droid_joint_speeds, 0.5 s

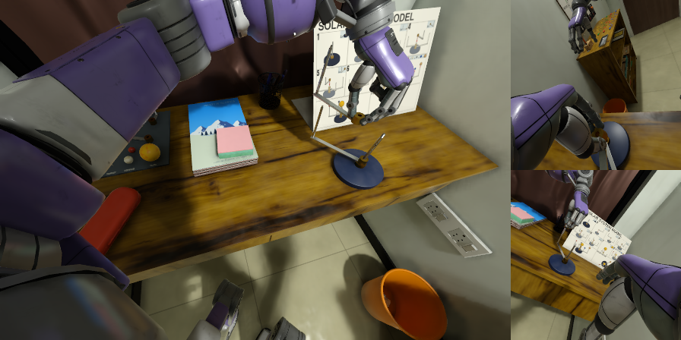R joints 129 111 -83 128 113 -50 -22, 400 -337 200, 21 15 -97, 79 56 26, 96, tips 15 -12 123, 21 106 124, 4 106 125, -13 107 122. L joints 124 24 -76 75 114 -79 -49, 551 -1 187, -1 0 -100, 18 98 0, 13, tips 15 -31 124, 23 -58 126, 7 -59 125, -10 -43 56. Torso joints 297. Base. Head 30 55. Camera 182 36 417, 50 29 -82, 50 -87 0

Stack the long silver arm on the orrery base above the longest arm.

[0.00, 0.00, 0.00, 0.00, 0.00, 0.00, 0.00, 0.00, 0.000, 0.000, 0.000, 0.000, 0.000, 0.000, 0.000, 0.000, 0.000, 0.000, 0.000, 0.000, 0.00, -0.60, 0.03, -0.86, -0.02, -0.18, -0.48, 0.99, 0.000, 0.000, 0.000, 0.000, 0.000, 0.000, 0.000, 0.000, 0.000, 0.000, 0.000, 0.000, 0.000, 0.000, 0.000, 0.000, 0.00, 0.00]
